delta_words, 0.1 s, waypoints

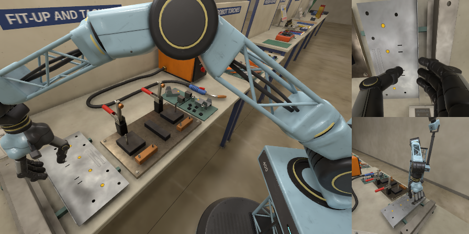R -410 503 322, 2 100 0, -74 2 -68, 36, tips 0 -31 176, 30 29 178, 0 29 178, -30 29 178. Base. Camera 1433, 3 64 77, 100 -5 0

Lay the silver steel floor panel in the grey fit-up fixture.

R left 21 down 47 near 10 ccw 6 tipleft 1 close 1t500500501i500500500m500500500r500500500 B500500500
